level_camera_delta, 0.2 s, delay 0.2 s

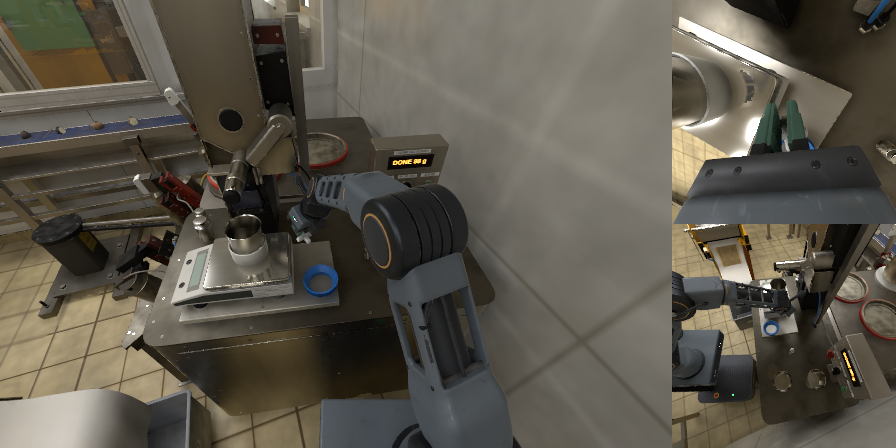R -102 552 560, -41 88 26, 74 15 65, 11. Base. Camera 701, 0 69 72, 100 0 0

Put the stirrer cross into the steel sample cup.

R457428462526477531489 B500500500
